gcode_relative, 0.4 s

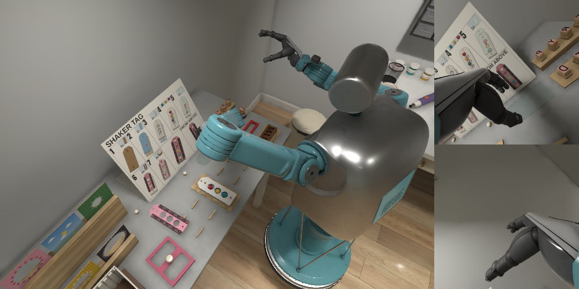R 502 59 422, 52 85 5, 80 -51 33, 96, tips 15 -12 123, 21 106 124, 4 106 125. L 481 319 87, 0 1 -100, -92 -39 0, 66, tips 15 -7 125, 21 -87 126, 4 -87 125. Base. Camera -120 711 975, 50 -36 -79, -58 -82 0

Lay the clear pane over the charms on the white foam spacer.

T2 G91 G1 X2.6 Y-1.8 Z-33.8 A0.0 B0.0 C0.0 S66.1
